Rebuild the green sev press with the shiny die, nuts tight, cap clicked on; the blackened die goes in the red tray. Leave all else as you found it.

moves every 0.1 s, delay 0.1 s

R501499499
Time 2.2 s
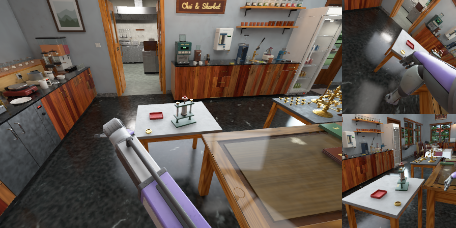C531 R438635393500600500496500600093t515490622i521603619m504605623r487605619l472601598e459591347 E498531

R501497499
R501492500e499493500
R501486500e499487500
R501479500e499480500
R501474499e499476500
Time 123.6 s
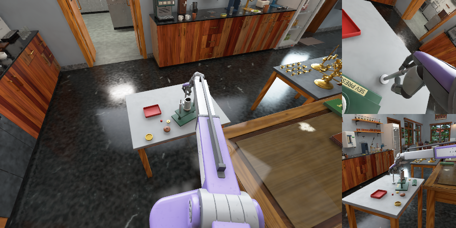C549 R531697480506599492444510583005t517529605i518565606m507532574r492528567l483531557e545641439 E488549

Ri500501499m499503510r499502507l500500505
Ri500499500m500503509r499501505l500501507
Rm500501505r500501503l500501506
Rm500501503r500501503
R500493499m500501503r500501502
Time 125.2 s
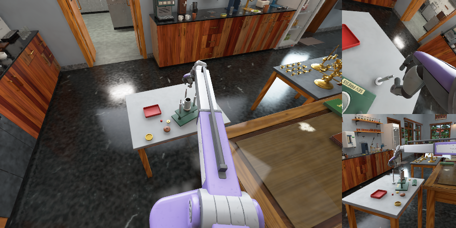C549 R531676480506599492444510583010t518528604i517568605m507536587r491531578l482532570e545622438 E488549

Rt500498503i500504505m499502503
Rt502488512i498515513m498513520
Rt500475517i503527514m498538533
Rt498469513i505527508m500556530
Rt497474506i506518502m502552516
Ri505509499m502534503
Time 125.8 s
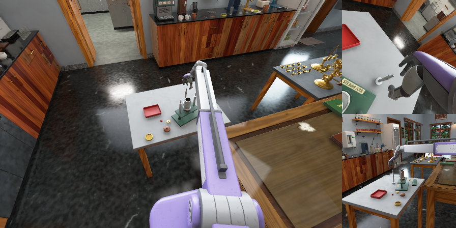C549 R531676480506599492444510583062t518505621i519593620m504570620r491531578l482532570e545622438 E488549

Ri503505499m501516499
Rt499498500
R500498498t499503500i500499500m500498500
R500496489501500501500t499506500i500495502m500493500
R500493478502500501500t500510500i500492502m500490500
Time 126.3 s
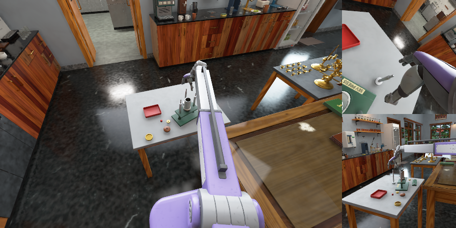C549 R531676480506599492444510583093t515491622i524603619m506604623r491531578l482532570e545622438 E488549

R500489463503500502500t500510500i500492502m500489500
R499487452503500502500t500511500i500492502m500489500
R499487446503500503500t500505500i500493502m500495500
R499488445503500503500t500503500i500492501m500495500
R499493450503500503500t500502500
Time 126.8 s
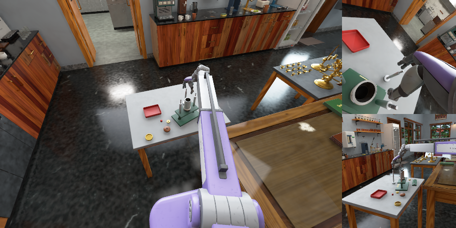C549 R530671461503600497444504583070t515505622i524591622m506589623r491531578l482532570e546619417 E488549

R499499458502500502500i500497500
R500507474501500501500t500503500
R500512488i500498500m500497500
R500510497t500510499i499494500m500494499r500499497l501500498
Rt500501500i500501500m500501500r499500500l500501501
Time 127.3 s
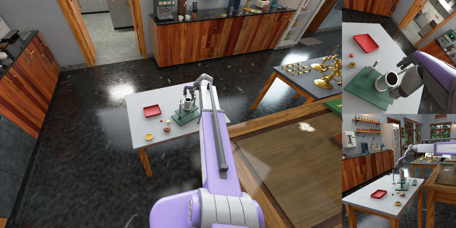C549 R530672444500600501444499583062t515509622i524585623m506586623r491531578l482532570e546621398 E488549

R501500500r500500501
Rt500496500r500500501
Ri500501500m500501500
hold
Rl501500500
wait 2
R500504500
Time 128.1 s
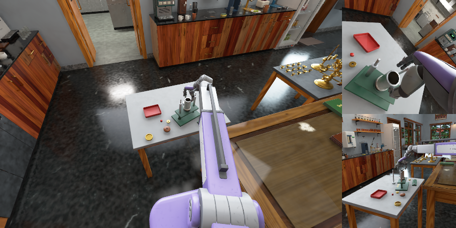C549 R530673444500600500444500583061t515510622i524586623m506586623r491531578l482533570e546622398 E488549

R500509500t500501500i500498500m500498500
R500514500t500504500i500495500m500495500
R500517499i500495500
R500517499t500504500i500495500m500495500
R501514499i500495500m500495500
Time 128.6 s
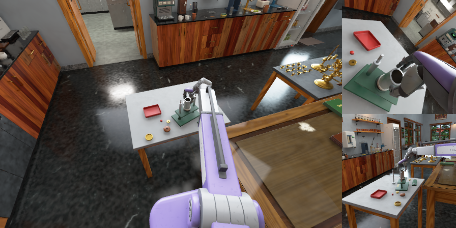C549 R529681445500600500444500583053t516513622i524581623m506581623r491531578l482532570e546628399 E488549

R501507499i500495500m500495500
Rt499502500i500495500m500495500
Rt499503500i500495500m500495500
Rt500499500i500499500m501500500
Rt501510499i499496500m500496499r500500498l500500499
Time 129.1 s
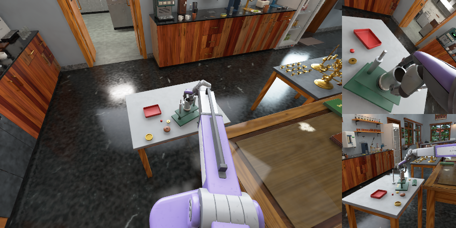C549 R530683445500600500444500583046t515514622i524575623m506576623r491531578l482532570e546630398 E488549

Rt502521496i499491499m500491498r500499496l501499496
Rt503528493i499487498m499487496
Ri499486498r500499496l502499496
Rt502528492i498484497m499484495r500499496l502500496
Rr500499496
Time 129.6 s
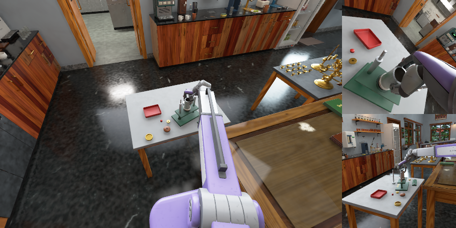C549 R530683445500600500444500583043t515517622i524574623m506575623r492530574l483531565e546630398 E488549

Rm500485496r500499496l501499496
Rr500499496l500499496
hold
R500495500r500499496l500500497
R500486500t501521495i499489498m500489497r500499496
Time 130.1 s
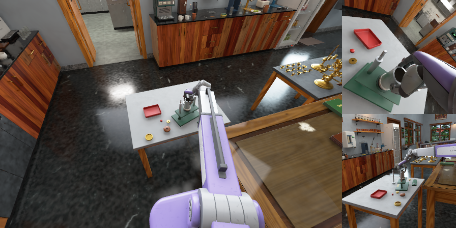C549 R530683445500600500444500583042t515517622i523574623m506574623r492529569l483530559e546630399 E488549

R497481504r500500496l501501498
R491482511r500500497
R481490523t502522494r500500497
R472501535t502525493i499487498m500487496r500500497
R468514541t502528492i499486498m500486496
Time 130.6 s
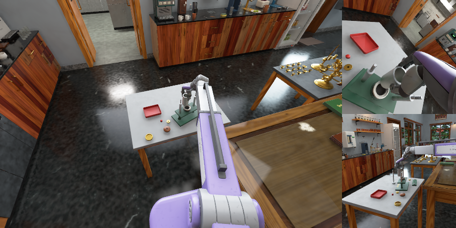C549 R524677451500600500444500583043t515516622i524574623m506574623r492528565l484531557e543625403 E488549

R468524540t502529492i499485498m500485496r500501498
R473534534
R477542529
R484548520
R490548512
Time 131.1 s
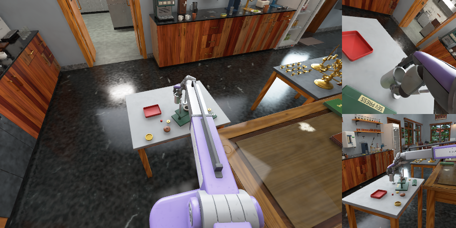C549 R510693470500600500444500583042t515516622i525574623m507574623r492529564l484531556e530637423 E488549

R496540505t504529491
R499527501
R500516499t502515497i499493499m499492498r500500499
Rt499500500i500499500m500499500r500499500l500500501
R501502499t499499500i500501500m500501500r499500500l499500500
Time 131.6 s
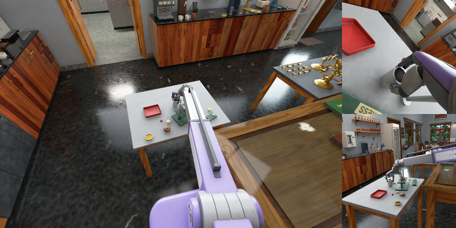C549 R508709472500600500444500583043t516516622i525574623m506575623r492529565l484531556e528653426 E488549

Rr500500499l500500499
Rt499500500i500501500m500501500r500501499l501500500
Rt500499500i500501500m500501500l501500500
Rt500496500i500505500m500505500r500500501l500500501
Rt500493500i499509500m500508500r500500505l499501505
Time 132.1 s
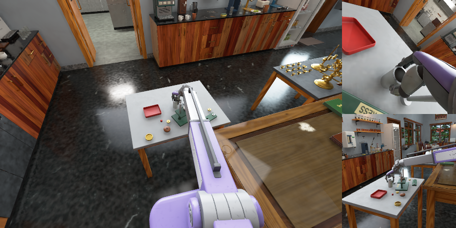C549 R508710472500600500444500583048t515514622i525576623m507577623r492529565l484531556e528654427 E488549

Ri499510500m500509500r500499506l499500506
Rt500498500i499506500r499502508l500500507
R500496499r499502508l500500510
R500488499r499502506
R501478499t500498500i500502500m500503500l500500505
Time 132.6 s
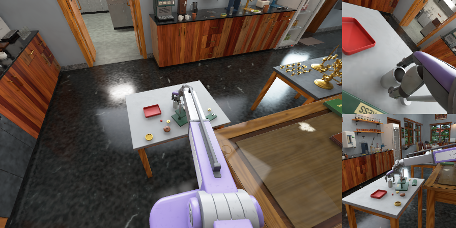C549 R508709472500600500444500583063t515508622i524586623m507586623r492530575l483531566e528654426 E488549

R501471498t500497500i500504500m500504500r500501501l500501502
R503466496l500501502
R509465489
R516462480
R521462473
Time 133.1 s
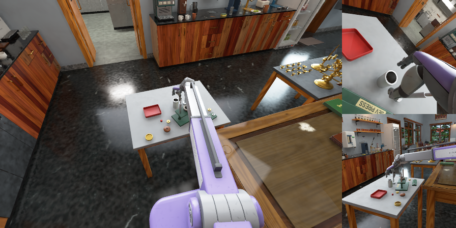C549 R510694469500600500444500583070t515506622i524590623m507590623r491532578l482532570e529641424 E488549

R523461470l500500501
R525462468
R526463467
R525466467
R525471468
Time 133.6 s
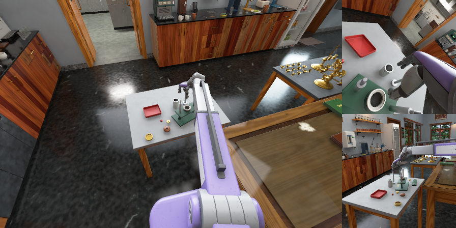C549 R522675454500600501444499583070t515505622i524590623m507590623r491532578l482532570e539625409 E488549

R520481474
R514493482
R507506490
R503513496
R501511499
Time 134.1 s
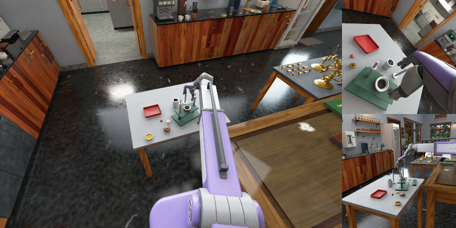C549 R530671444500600500444499583070t515505622i524590623m507590623r491532578l482532570e546619398 E488549

hold
hold
hold
hold
R501509500
R501520500
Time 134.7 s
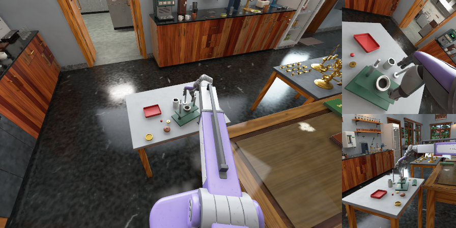C549 R530673444500600500444500583070t515505622i524590623m507590623r491532578l482532570e546622398 E488549

R501532500
R501539500t500502500i500499500m500499500
R501542500t500505500i500496501m500496500
R500540499i500495500
R500531499i500495500m500496500
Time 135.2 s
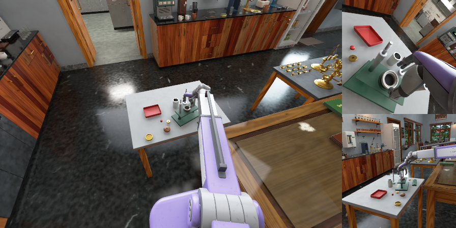C549 R530691445500600500444500583065t515508622i524588623m507588623r491532578l482532570e546635399 E488549

R500521499t500502500m500495500
R501510499i500495500m500495500
Rt500502500i500495500m500494500
Rt500503500i500495500m500494500
Rt500499500i500501500m500494500
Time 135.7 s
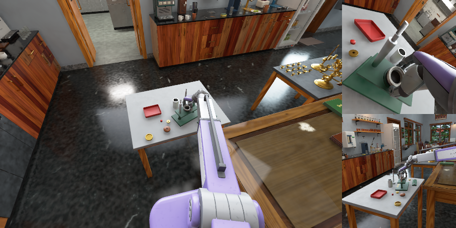C549 R530699445500600500444500583055t515511622i524581623m507581623r491532578l482532570e546644399 E488549

Rt500504499i500498500m500498499
Rt501512498i499495500m499495498r500499496l501500498
Rt501520497i499491500m499492498l501499496
Ri499490500m500490498r500499496
Rt500518497i499489499m500488498r500499496l501499496
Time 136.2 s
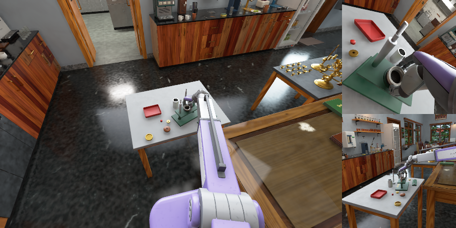C549 R530699445500600500444500583052t516513622i523580623m506580623r492531576l483531567e546644399 E488549

Rr500499496l502500496
Rm500489498r500499496
R500495500t501519496r500499496l501500496
R500486500
R500473499m500490498r500499496l500499496
R500459499r500499496l500500497
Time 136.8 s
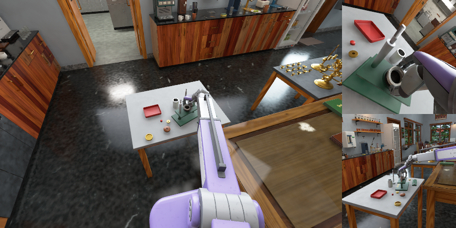C549 R530697445500600500444500583052t515513622i523580623m506579623r492529570l484531561e546642399 E488549

R501448500499500500500
R503443501r500500496
R510444506
R520447512
R531458520t500518496r500500497
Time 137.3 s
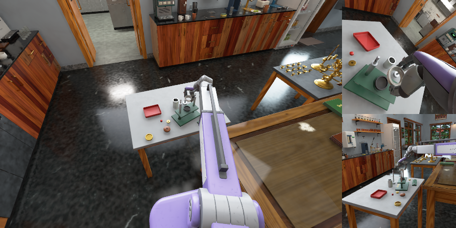C549 R531672446500600499444500583052t515513622i524580623m506579623r492529566l483531557e548621400 E488549

R540473527
R545492530
R546510530
R542525527
R537538523
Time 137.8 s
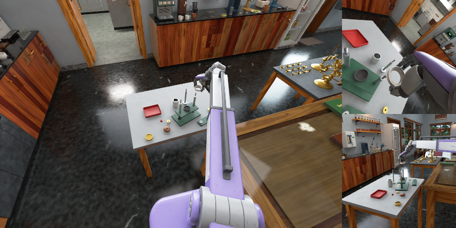C549 R551662459500600499444501583052t515513622i524580623m506579623r492528564l483531557e565613414 E488549

R528545517
R520551512
R514555507
R508557503
R503558500
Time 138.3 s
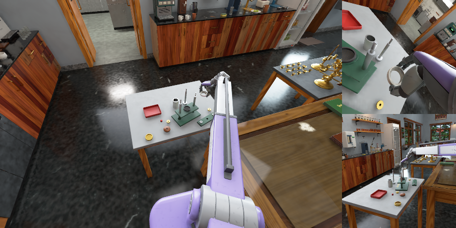C549 R565689468500600499444501583052t515513622i524580623m506579623r492528564l483531557e577638423 E488549

R501558499
R500555499
R500549499
R499538499
R499527499
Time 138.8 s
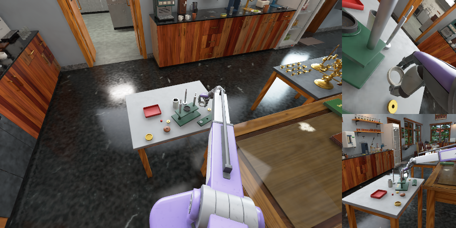C549 R565715468500600499444501583052t515513622i524580623m506579623r492528564l483531557e578659424 E488549

R500515499t500509499i500495500m500495499r500500499
Rt499500500i500501500m500501500r500500501l500500501
R500500498t500499500r499500500l500500499
R500499499r500500499l501500500
Rt500499500i500501500m500501500r500500499l501500500
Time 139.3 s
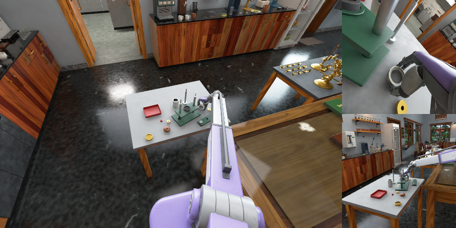C549 R565723468500600499444501583055t515511622i524582623m506581623r492528565l483531556e578666424 E488549

Rt500499500
Rt500495500i500505500m500505500r500500501l500500501
Rt500492500i500508500m500509500r499501506l499500505
Rt500494500l500499507
R500495499t500501499i499500500m500501499l499501507
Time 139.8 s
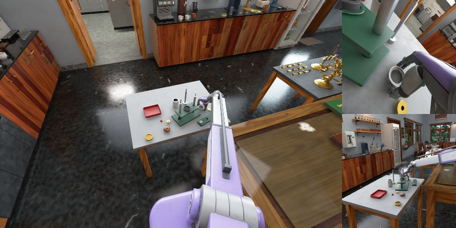C549 R565723468500600499444501583068t515505623i524588623m506588623r492529568l483531559e578666424 E488549

R500485499t500502499i500499500m500499499r500501503l500501504
R499472499r500501503l500501503
R499459498r500501503l500501503
R496450496r500501503
R491447493r500501503l500501502
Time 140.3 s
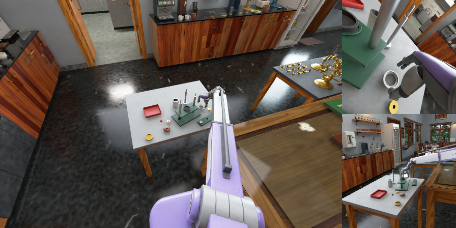C549 R565711467500600499444501583067t514506622i524588623m506588622r492530574l482532566e577657423 E488549

R485448489r500501503l500501502
R479450485l500500504
R475454482l500500504
R470457479501500500500
R467460477
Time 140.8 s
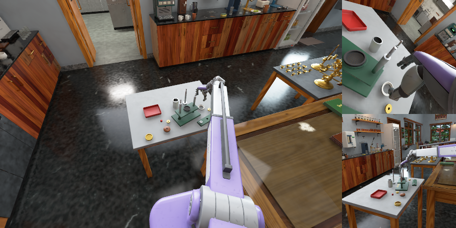C549 R555686461500600500444500583067t514506622i524588623m506588622r492532578l482532570e570635417 E488549

R464463475
R463468475
R461473474
R465480476
R471490480
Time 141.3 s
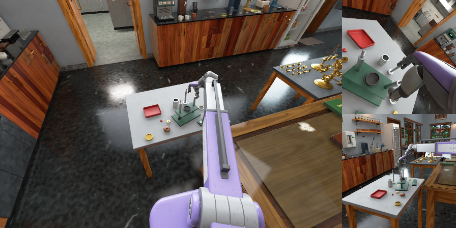C549 R536670449501600500444500583067t514506622i524588623m506588622r492532578l482532570e553620404 E488549

R481500486
R491511493
R498514498
R501509500
hold
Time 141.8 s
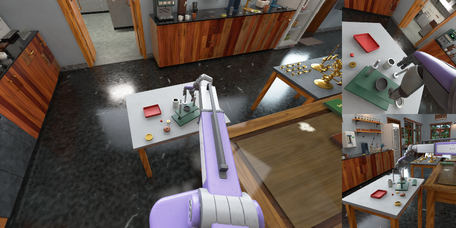C549 R529673444500600500444500583067t514506622i524588623m506588622r492532578l482532570e546621398 E488549

hold
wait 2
R501507499
R501515499
R501524499
R501530499
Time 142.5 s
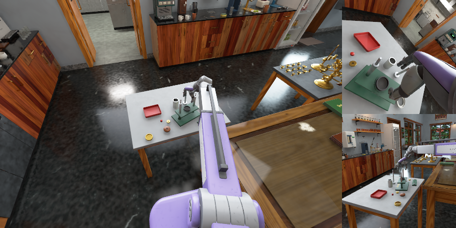C549 R530676444500600500444500583067t514506622i524588623m506588622r492532578l482532570e546624398 E488549

R501537499
R501539499i500497500m500498500
R501536499t501503500i500494500m500495500
R501530499i500494500
R500522499t500503500i500494500m500495500
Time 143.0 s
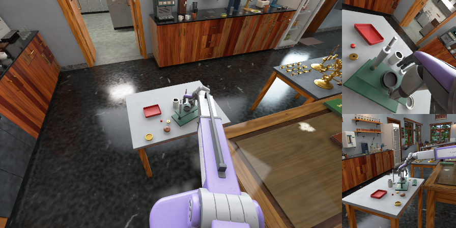C549 R530694444500600500444500583064t515507622i524585623m506586622r492532578l482532570e546640398 E488549

R500514500t500503500i500494500m500495500
R500507499t500503500i500494500m500495500
Rt500503500i500495500m500496500
Rt500503500i499500500m500496500
R501499499t500501500i500499500m500499500
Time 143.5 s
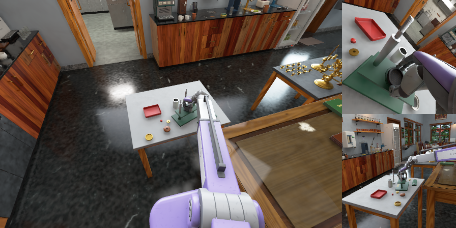C549 R530701444500600500444500583053t515511622i524578623m506580623r492532578l482532570e546646399 E488549

Rt500506500i500496500m500497500r500499498l501500499
Rt501510499i500492500m500494499r500499496l501499496
Rt501512499m500493499l502499496
Rt501513498i499490499m500491498r500499496l502499496
Rt501512498r500499496l502500496
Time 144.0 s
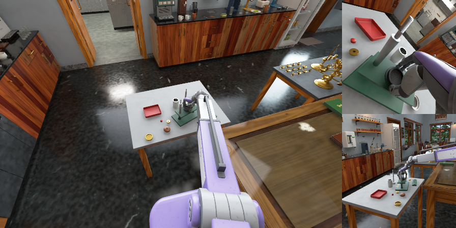C549 R530701444500600500444500583050t515514622i524578623m506579623r492531575l482531567e546646399 E488549

Rr500499496l501499496
Rr500499496l501499496
Rr500499496l501499496
Rr500499496
R500495499r500499496
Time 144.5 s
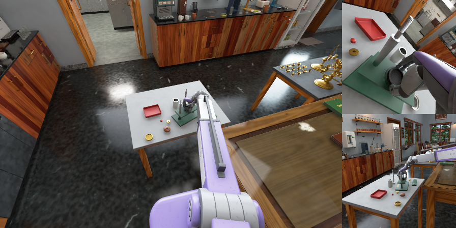C549 R530701444500600500444500583050t515514622i524578623m506579623r492529570l484530560e546646399 E488549

R501487499r500499496l500501499
R501473499
R501458499
R499449500r500500497l500501499
R497443500
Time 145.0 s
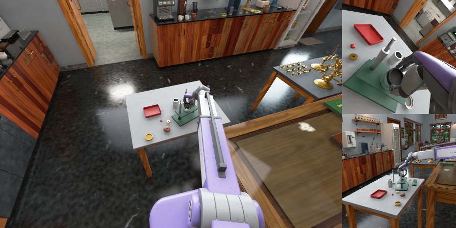C549 R530686444500600500444500583049t515514622i524578623m506578623r492528566l483531558e546633398 E488549

R488444501
R476450503
R462464506r499501498
R451479508
R445495508
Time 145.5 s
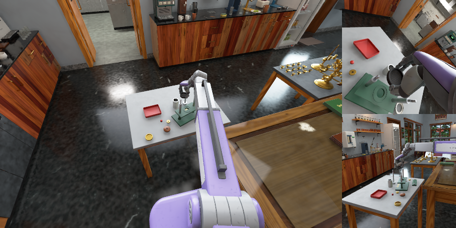C549 R518666446500600500444500583049t515514622i524578623m506578623r492529564l483531556e539616400 E488549

R445507508
R445515508
R447521507
R450525507
R451529507
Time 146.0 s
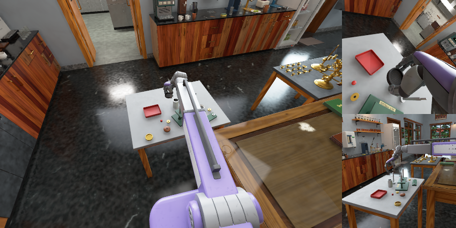C549 R488674451501600500444500583049t515513622i524578623m506578623r492529564l483531556e511622405 E488549

R453533506
R456535506
R460538505
R463542505
R468545504
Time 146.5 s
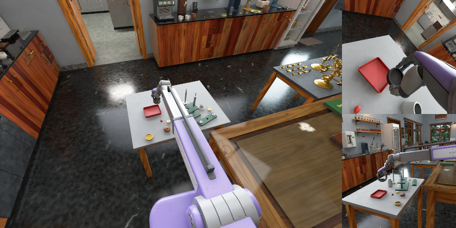C549 R468691455501600500444500583049t515513622i524578623m506578623r492529564l483531556e495635409 E488549

R474547503
R483543501
R492534501
R498521500
R500509499
